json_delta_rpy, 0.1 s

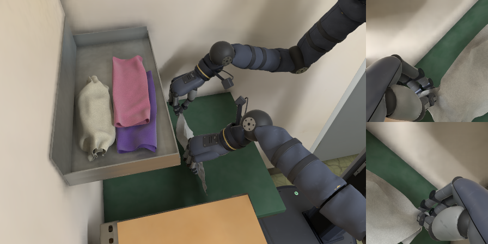R 549 -306 153, 15 1 -99, 99 2 15, 0, tips 21 49 121, 25 60 127, 5 48 123, -12 48 122, -28 50 109. L 558 -106 148, 12 -4 -99, -94 31 -13, 0, tips 19 -47 121, 24 -58 126, 4 -52 123, -12 -50 122, -27 -52 109. Camera 713 286 818, -18 -62 -76, -96 28 -1

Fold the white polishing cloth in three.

{"right": {"position": {"x": 0.2, "y": 0.2, "z": 5.1}}, "left": {"position": {"x": 0.5, "y": 0.0, "z": 5.3}, "rotation": {"roll": -0.1, "pitch": -0.3, "yaw": 0.1}}}
